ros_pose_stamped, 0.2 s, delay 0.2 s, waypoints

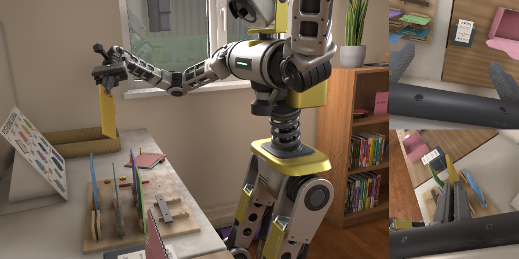R 504 -183 349, 21 87 -45, 94 -30 -14, 4. L 391 266 526, 0 0 -100, 0 100 0, 110. Base. Camera 494 909 504, -24 -93 -27, -97 26 -4
right_pose: {position: {x: 0.5043, y: -0.1831, z: 0.3490}, orientation: {x: -0.709, y: -0.473, z: -0.385, w: 0.353}}
right_gripper: {position: 0.0036}
left_pose: {position: {x: 0.3911, y: 0.2658, z: 0.5263}, orientation: {x: 0.000, y: -1.000, z: 0.000, w: 0.000}}
left_gripper: {position: 0.1100}
base: {forward: 0.0000, left: 0.0000, turn_left: 0.000}

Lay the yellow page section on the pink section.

right_pose: {position: {x: 0.5037, y: -0.2399, z: 0.3566}, orientation: {x: -0.711, y: -0.364, z: -0.434, w: 0.415}}
right_gripper: {position: 0.0000}
left_pose: {position: {x: 0.3912, y: 0.2653, z: 0.5267}, orientation: {x: 0.000, y: -1.000, z: 0.000, w: 0.000}}
